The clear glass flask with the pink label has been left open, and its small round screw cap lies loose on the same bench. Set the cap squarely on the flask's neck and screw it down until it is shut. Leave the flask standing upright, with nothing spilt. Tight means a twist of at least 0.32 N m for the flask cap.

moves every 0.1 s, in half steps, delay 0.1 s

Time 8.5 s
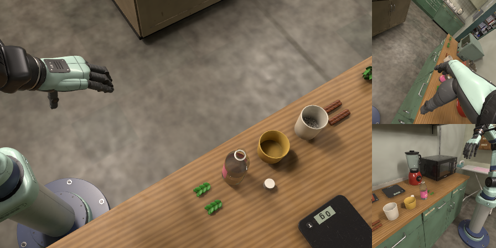C564 R438663350500600500585500553096t515488623i521606624m504606625r487607622l472604602e331646306

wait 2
Ri501500500r500489501l500498501
Ri502500500m501500500r500458494l502476507
Ri502500500m502500500r502437467l506446496
Rm502500500r503449447l507439468
Rr502476456l505461455
Rl501489465
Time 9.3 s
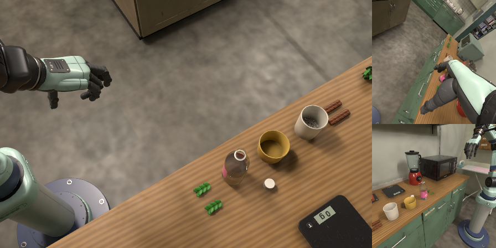C564 R438663350500600500585500553096t515488623i523606624m506606625r490540580l478541587e331646306

Rr500500496l500501484
Rt500501500i501499500m500499500r500501496
R513508492t500512501i501485501m500488500r500501496l501500497
R535520483501502498500i500485501
R563538469504504498500t500514501i500487500m500488500
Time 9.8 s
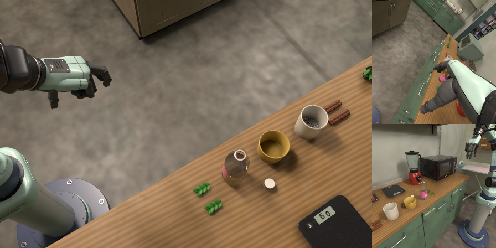C564 R438663350500600500585500553096t515491624i524601625m506603625r490540567l478539561e331646306

R587552457504506498500t500512500i500489500m500488500l500500499
R605562446507506498500t500513500i500495500m500488500e559492518
R615566438507506498500t500506500i500495500m500490500e576502494
R624568430508508496500t500505500i500496500e593516459
R629572426506508495500t500504500i500497500m500499500
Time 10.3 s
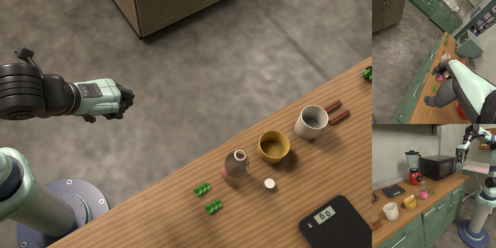C564 R457674340501600504587497550057t515511624i524584625m506582625r490540566l479539560e344645307

R634576423505508496500t501517498i499492499m500494498r500501498l500500498
R637578422505508496500t500505500i500497500m500496500r500500499l501500500
R638578421505508496500t500497500i500501500m501500500r500500501l500500501
R639576424506508495500m500503501r500500501
R639578424506508495500i500502500
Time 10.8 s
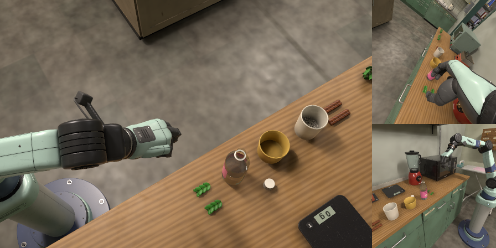C564 R480687327503600508589494546044t515519624i524578625m506578625r490540565l479539559e362652296

R638578425506508495500
R638580428505510496500
R637584432505510496500
R638588441505508496500
R638594451508508496500
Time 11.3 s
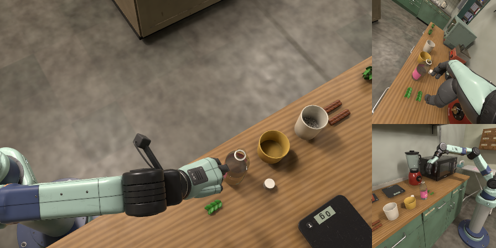C564 R507701312506599512591490540051t515514624i524580625m506580625r490540566l478539560e386669287

R637598467508508496500
R630602486505508496500
R612598506505508496500
R591590522
R563570526504506498500
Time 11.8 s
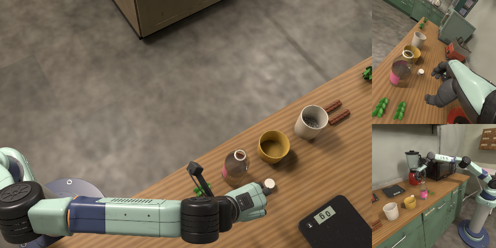C564 R535722307508598516593486535051t515514624i524580625m506580625r490540566l478539560e414694295

R537544520
hold
hold
hold
hold
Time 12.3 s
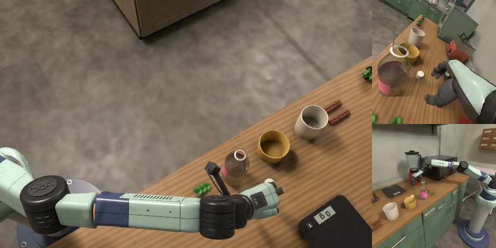C564 R541729310509598517593485533051t515514624i524580625m506580625r490540566l478539560e418699298

R502504501509506502500
R505506504519510501500
R512508507531516505500
R521504508540522507500
R530506510548526508500
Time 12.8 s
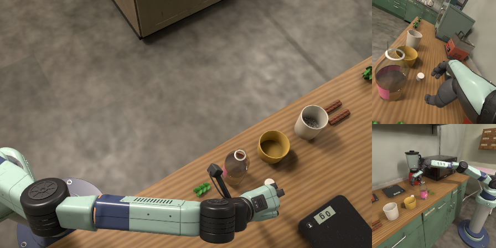C564 R543730311509595530596483524051t515514624i524580625m506580625r490540566l478539560e419701297

R534512511553528509500
R534520511551528508500
R532526511547524507500
R527528510538520506500
R523526509531516505500
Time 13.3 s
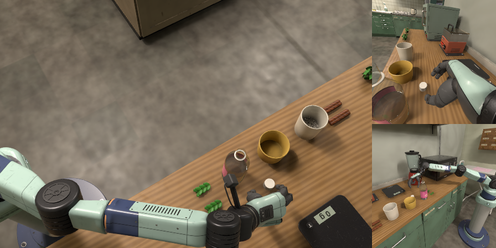C564 R549733314512581557599485501051t515514624i524580625m506580625r490540566l478539560e423710298

R514518508520512503500
hold
hold
hold
hold
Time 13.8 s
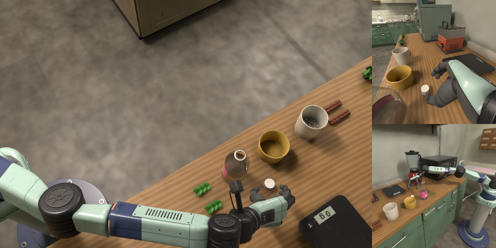C564 R551735316514576564599486495051t515514624i524580625m506580625r490540566l478539560e423712297

hold
R504512511498498499500t500504500i500499500m500499500l501500499
R511524523497496498500t500508499i500496500m500496499r500500498l501500498
R515538534494496498500t500503500i500499500m500499500r500499500l501500500
R515544536494496498500t500507500i500496500m500496500r500500499l500500499
R515548531495496496500t500497500i500499500m500499500r500500501l500500501
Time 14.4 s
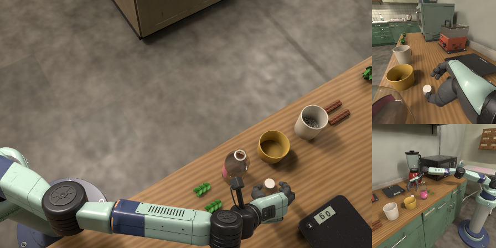C564 R553738319514577562599485497044t515519624i524578625m506578625r490540565l479539559e424714299

R513548527495496496500t500497500e509516512
R509544522495496496500
R506540515
R504534508
R502528504
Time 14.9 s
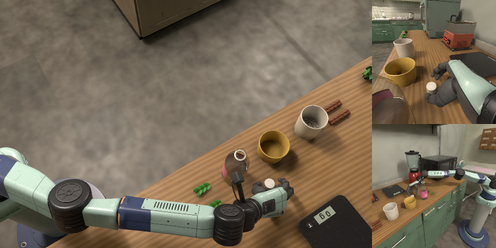C564 R555747323514578560599483500045t515517624i524577625m506577625r490540566l479539560e426717301

R500518503
hold
hold
Rt499505500i500494500m500495500
Rt499511500i500488500m500489500
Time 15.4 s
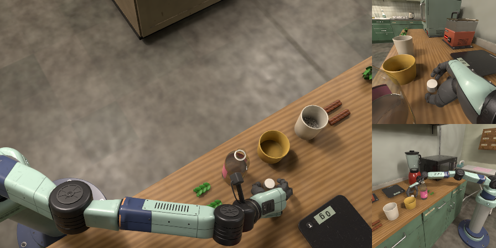C564 R555750324514579560599483500045t516517624i524577625m506577625r490540566l479539560e426719300

Rt499511500i500488500m500489500
Rt499510500i500488500m500489500
Rt500503500i500499500m500496500
Rt500501500i500498500m501500500
Rt500507498i499496498m500499498r500500498l500500499
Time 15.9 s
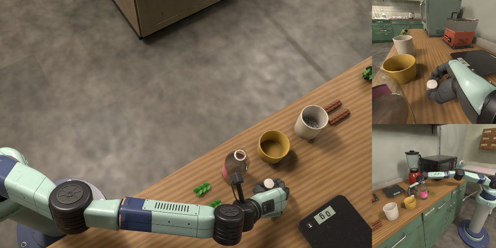C564 R555750324514579560599483500025t515525625i524566626m506566626r490540566l479539560e426719300

Rt500509497i499494498m500497498r500500497l501500497
hold
Rt501510498i499494499m500495499r500500497l501501497
Rr500500497l501500497
Rl500500498
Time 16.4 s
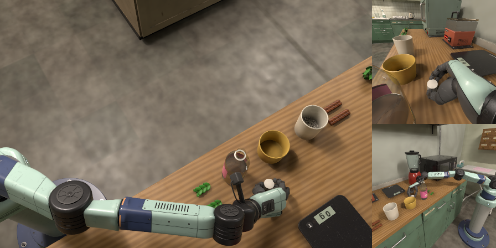C564 R555750324514579560599483500024t515526624i524565626m506565625r490540562l479540556e426719300

Rr500500497l500500498
hold
Rr500501497l500501498
R496490495
R492472484500498500500
R485446474r500501499l500501498
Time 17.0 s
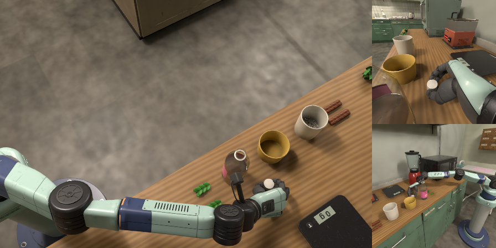C564 R555749324514579560599483500023t515526624i524565626m506565625r490541558l479540553e426719300

R476420465500496500500
R466396465
R458372466499494502500r499501499
R449358475500494503500
R444350486500492503500
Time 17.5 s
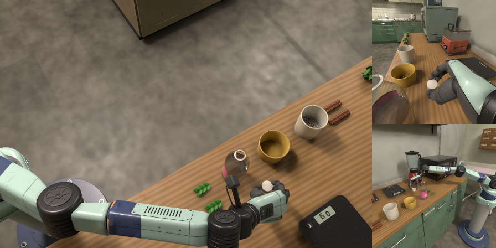C564 R548728317512579560599483503023t515526624i524565626m506565625r490542556l478541551e422708297

R442354497500492503500
R443364510500492503500
R449386522500492503500
R455412531500492503500
R466442529e474454498
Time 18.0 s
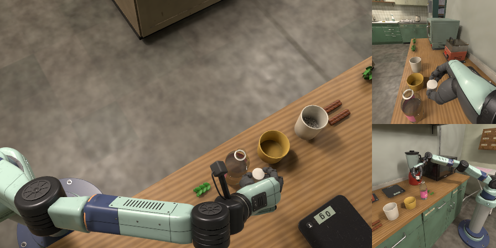C564 R538705318508579561599485507023t515526624i524565626m506565625r490542556l478541551e417697296

hold
hold
hold
R499500502
hold
hold
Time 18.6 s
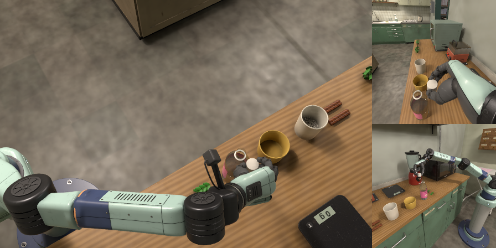C564 R535699321506579561599485509023t515526624i524565626m506565625r490542556l478541551e414691296

R494500515500494500500
R487500530497490500500
R482502544497482500500
R482502549497478500500
R484506545497476500500
R486510539497476500500
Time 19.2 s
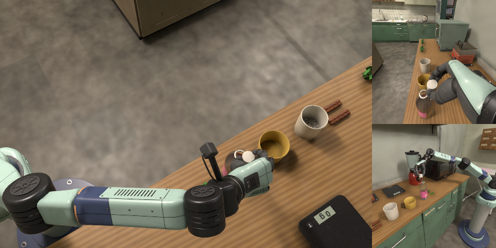C564 R532699327501580560598486517023t515526624i524565626m506565625r490542556l478541551e414691297

R490514527499480502500
R493516520499484502500
R496516509
R498514506500496500500
R499516502
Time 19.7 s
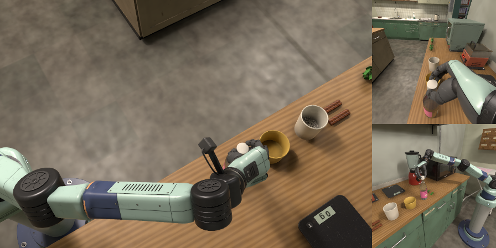C564 R530702332493580559595487529023t515526624i524565626m506565625r490542556l478541551e417694300

R500516500
hold
hold
Rt501512497i499493498r500501499
Rt501513497i499492498m499495499
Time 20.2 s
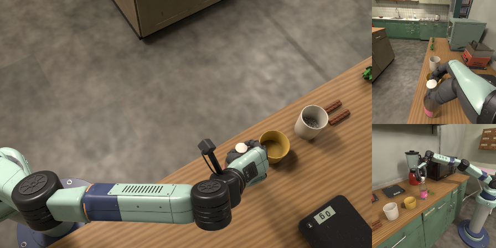C564 R530704333493580559594486530023t516526624i524565626m506565625r490542556l478541551e417694299

Rt501515496
hold
R501502498
R501496498i498491497m500494498
R501492498505500504500
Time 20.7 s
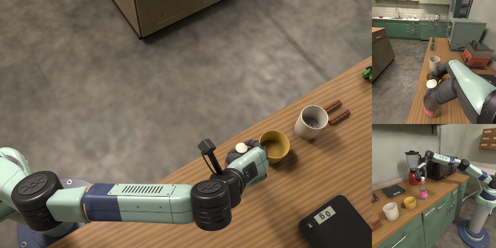C564 R530704333493580559595486530023t516527624i524565626m506565625r490543556l478541551e417694299

R502490497512502507500
R504492495521502508500t501512497i499493498m500495499
R504494495524504511500t501510498i499494498m500496499
R501498496523504509500
R500500497515502506500
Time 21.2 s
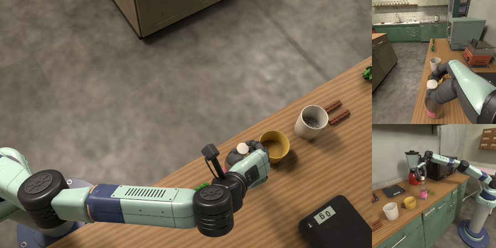C564 R530702332491575566595487528023t515526624i524565626m506565625r490543556l478541551e419697300

R500500497
hold
hold
hold
R500500503490500497500
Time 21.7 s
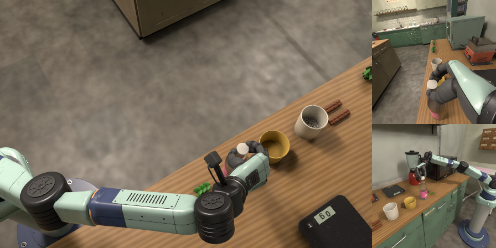C564 R530702332489570571596488526023t515526624i524564625m506565625r490543556l478541551e419698299

R500498503479500492500
R499498504474500491500
R498498503476500492500
R499502502484500495500
R499504502
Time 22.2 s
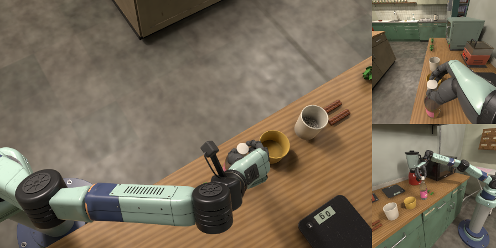C564 R530702332492578561595488527023t515526624i524564625m506565625r490543556l478541551e418695300

R502508501
R500510500
R500510500
R500512500
hold
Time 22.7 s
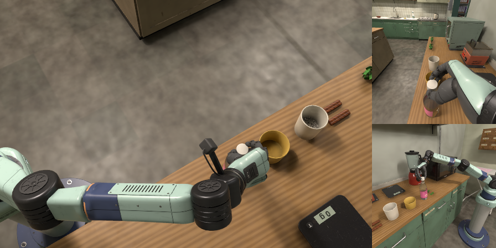C564 R530704332493580559595488528023t515526624i524564625m506565625r490543556l478541551e417694299

hold
hold
hold
R500506500t501517495i499491498m500493497r500500501l500500501
R500510500t502526491i498487496m500488495
R500516500t502528491i498486496
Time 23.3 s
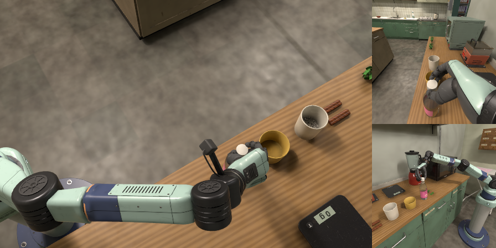C564 R530705332493580560595488528023t515526624i524564625m506564625r490543556l478541551e417694298

R500516500t502528490i498485495m500487495r500500499
R500518500
R500516500500504500500l501500499
R497514500500520500500t503529489m499487494
R497514500500538500500t503533487i497483494m499485493e432436454
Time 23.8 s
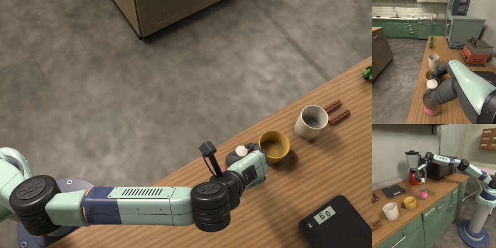C564 R530707332495580560596488525021t516527624i524564626m506564625r490543556l478541551e414694295

R494514501498562499500t503536485i497481493m499483493e405400460
R492514504499578502500t502537483i497480492
R490516503499592502500m500483493
R488516503500596500500t501537484
R489516502498590499500
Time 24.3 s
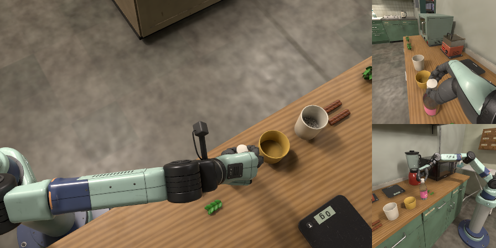C564 R530708333520580556598488482020t518528624i526564625m506564624r490543556l478541551e400676292

R490514500498580499500e453402634
R493514500500570500500e474440605
R493514502500568500500e490468574
R496514505500570500500e504486558
R498514506499576502500e519500551
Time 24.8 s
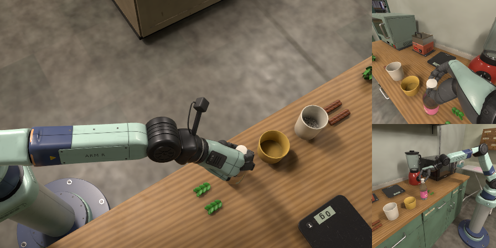C564 R529708332547580537573488432020t518528624i526564625m507564624r490543556l478541551e390657316

R498514509497586500500e540516547
R498512509498596499500e566538542
R500512510498602499500t499536484m498483493e593564539
R503512510498604499500e615592543
R504512508498602499500e628616555
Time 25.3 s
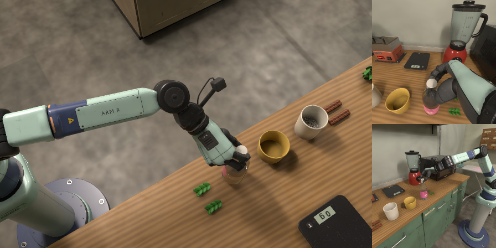C564 R529708333559580507527488404020t518528624i526563625m506564624r490543556l478541551e397661322

R504512508497598500500e628634575
R502512507499586502500e615638590
R501514506499572502500e594634602
R499514502499550502500e562598581
hold
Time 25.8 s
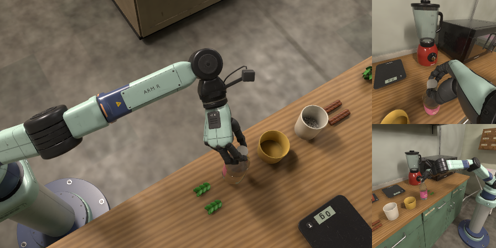C564 R529708333552580471467488406020t517528624i525563625m506564624r490543556l478541551e423688339

hold
R500514497
hold
hold
R503508500t498519494i497490497m500491497
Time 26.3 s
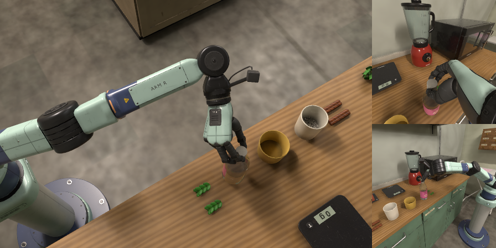C564 R529708333551580468462488408020t518528624i526563625m506563624r490543556l478541551e424690342

R503502500t499500500i500499500m500499500
Rt500498500i500502500m500502500
R501502498500498500500t500497500i501504500m500504500
R501502496500482500500t499492500i500512500m500511501r500499502l500499501e488474442
R499498494500462500500t497491500i499511500m500512501r500497503l500499503
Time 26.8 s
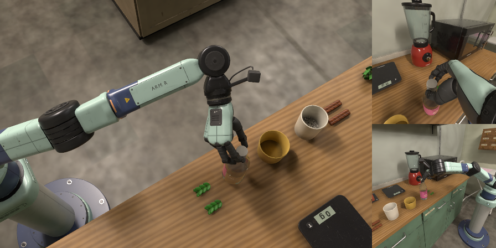C564 R529708333550580469462488408027t518524624i526567626m506566624r490543556l478541551e424691343

R499494492502436501500i498507500m500508501r500498506l501498506
R498494493502414501500t498498500r500499504l501499505
R494496491503396502500t499501500r500500503
R493498492503384502500r500500502l500500502
R495498494502378504500r500500502l500500502
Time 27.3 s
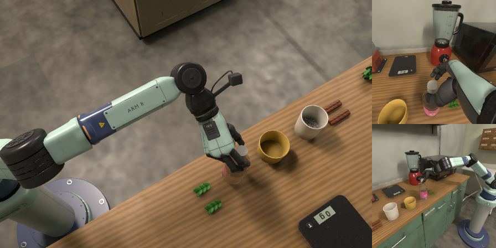C564 R530708332558581496510488401044t515517624i524576626m506576626r490540562l479539556e414678318

R498496493502376504500r500500502
R500492493503378502500r500500502l500500502
R504490491502384501500r500500502
R507488488503388500500r500500502
R511490486501390498500
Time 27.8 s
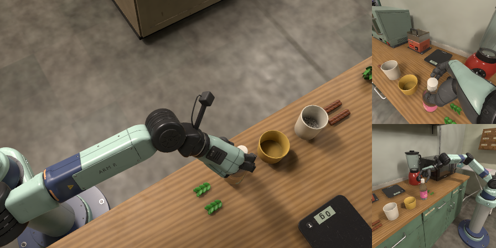C564 R529708333539583539580491440043t515518624i524576626m506576626r490540565l478539559e400680288

R512492487501394498500
R513496490501402498500
R509500494501418498500
R505504496503444500500
R503504500
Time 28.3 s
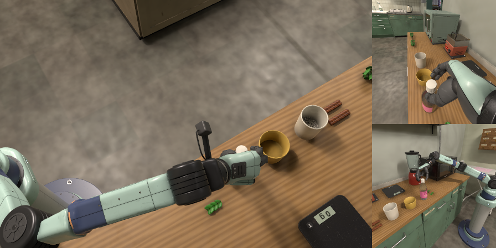C564 R530707332506583555600491502043t515518624i524576626m506576626r490540566l478539559e410702283

hold
hold
R500500500
Rt500502500i500497500m500497500
R500500500t500505500i500495500m500495500
R502500501i500494500m500494500
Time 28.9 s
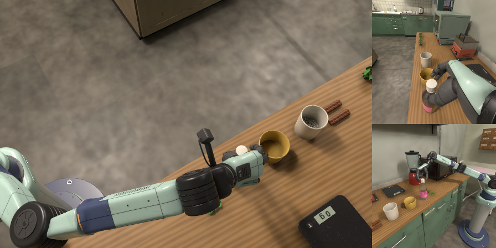C564 R530707332501583556599491510041t515518624i524574626m506575626r490540566l478539559e414705286

R503500502t500504500i500494500m500494500
Rt500504500i500494500m500494500
Ri500494500m500494500
Rt500504500i500494500m500494500
Rt500504500i500499499m500494499
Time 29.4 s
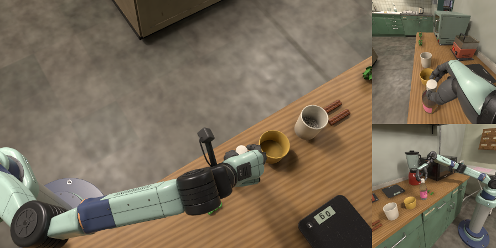C564 R530707332501583556599491510027t515524624i524566626m506566626r490540566l478539559e415705287

Rt500503499i499497499m500498499
Rt501518495i498490497m500492496r500500498l501500499
Rt503531489i497483495m499486493r500500497l501500497
Rt504538484i497480493m499482491
Rr500500497l501500497
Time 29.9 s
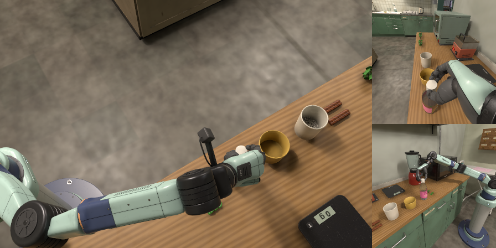C564 R530707332501583556599491510022t515526624i523564625m506563625r490540564l479539558e415705287

R500502500i497479492m500482492r500500497l501500498
R500506500l501500498
R500510500r500500497l500500498
R500514500
R499516502499512502500r500501497l500500498
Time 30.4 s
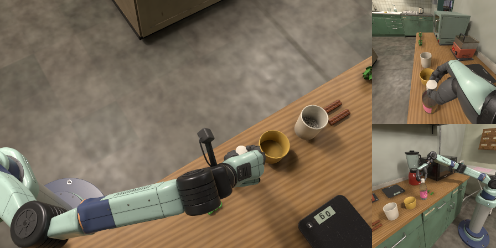C564 R530707332502583556599491510021t515527624i523564626m506563625r490540560l479539554e414705286

R496514502499530502500
R493514502499552502500
R490514503500568500500r500501499l500501499
R491514506500582500500
R490516507499590502500e440386518
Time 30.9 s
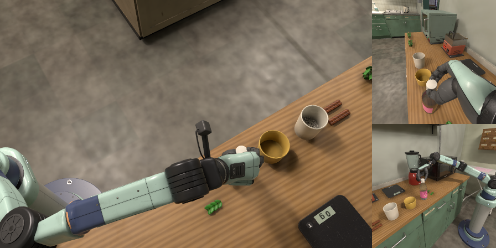C564 R530707332517583553598491483021t516527624i523564626m507563625r490541557l479540552e405696280

R490516510499594502500t502536484r499501499l500501499
R491516508499596502500
R493516510500598500500
R496516509500598500500
R497516510500598500500
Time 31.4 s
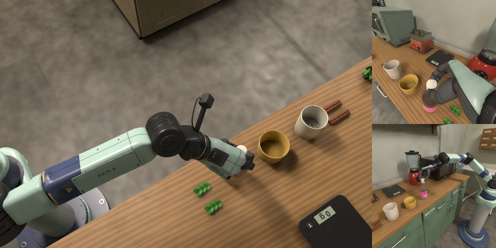C564 R529708332542583536573492432021t516528624i523564626m507563625r490542556l478541551e399678290

R499516512499598502500
R499516512499598502500
R500514513499594502500t503536484r500501499l500501500
R500514513499584502500
R502516511499572502500
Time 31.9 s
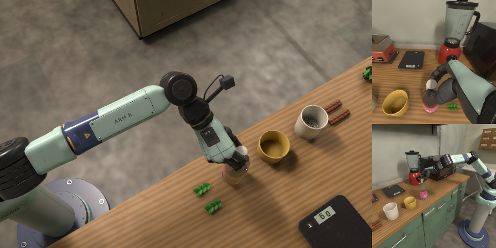C564 R529708333556583503517492402021t516527624i523564626m507563625r490542556l478541551e409674313

R501516508499552502500
hold
hold
hold
hold
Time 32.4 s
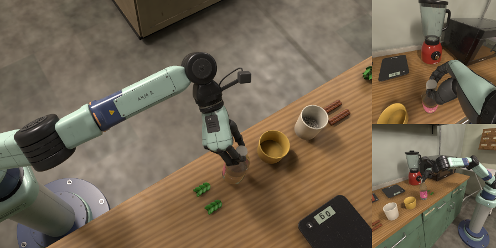C564 R529708333554583484484492402021t517527624i523564626m507563625r490543556l478542551e418681328

R502508501t502533487i498481493m499483493
R502502501t501516495i499491497m499492497
Rt500499500i500501500m500501500
R502502501499496502500t500498500i499503500m500503500
R501502498500478500500t500496500i499504500m500504500
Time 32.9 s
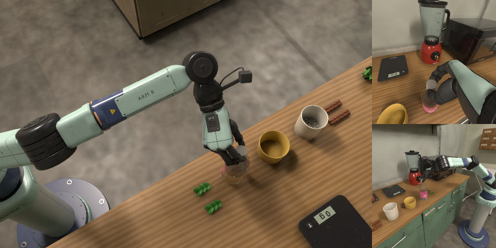C564 R529707333553583484483491402023t517526624i523565626m506564625r490543556l478542551e418681329

R501502496500452500500t499490500i500511500m500511500r500499502l500499501
R500500490502426501500t499491500m500512500r500498506l501498505
R500498490502404501500t499495500i501506499m500508500r500499505l500499503
R500498490502390501500m500502500r500499503l501498505
R499496492501382498500t499501500i501499500r500500502l500500503
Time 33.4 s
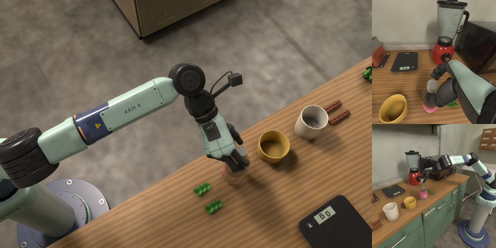C564 R530708333555584502516491402045t516517624i523577626m507577625r490541560l478540555e410675314

R500496493501380498500r500500502
R502492491502378497500r500500502l500500502
R506492489502382497500r500500502
R510490487504386495500r500500502
R512490487502388497500r500500502l501500501
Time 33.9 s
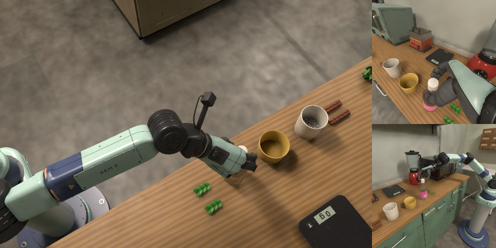C564 R529708333535584541582493443043t515518624i524576626m507576625r490541563l478540558e400681287

R514494488502388497500
R513498492502398497500
R510504497502412497500r500499501l500499500
R506506499502432497500
R502506501501458498500
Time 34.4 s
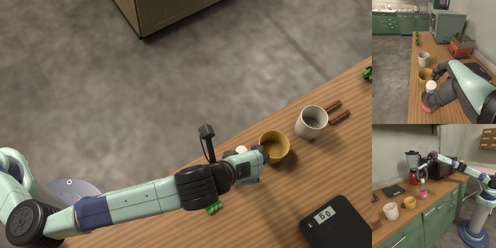C564 R530707332498584555598492516043t515518624i524576626m507576625r490540566l479539559e418704292

hold
hold
R500500500500498500500
hold
hold
